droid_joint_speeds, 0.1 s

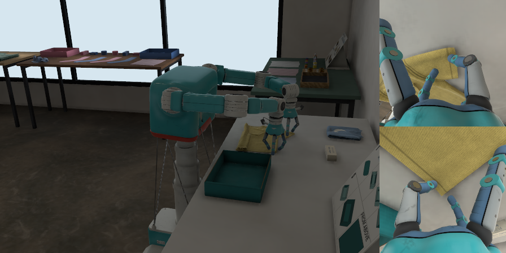R joints 93 37 -88 88 -85 76 -115, 489 -95 24, 0 0 -100, 100 7 0, 33, tips 0 -23 123, 96 0 109, 0 23 123, -96 0 108. L joints 77 38 -64 81 -99 93 61, 527 148 27, -1 1 -100, 100 6 -1, 30, tips 0 22 123, 96 0 109, 0 -22 123, -96 0 108. Torso joints 350. Base. Camera 699 -1791 781, -33 88 -35, 94 34 -4

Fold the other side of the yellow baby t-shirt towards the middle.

[-0.06, -0.05, -0.03, -0.08, -0.05, -0.05, -0.04, 0.74, 0.000, 0.000, 0.000, 0.000, 0.000, 0.000, 0.000, 0.000, 0.000, 0.000, 0.000, 0.000, -0.04, -0.03, -0.03, -0.03, -0.04, -0.06, -0.01, 0.76, 0.000, 0.000, 0.000, 0.000, 0.000, 0.000, 0.000, 0.000, 0.000, 0.000, 0.000, 0.000, 0.000, 0.000, 0.000, 0.00]
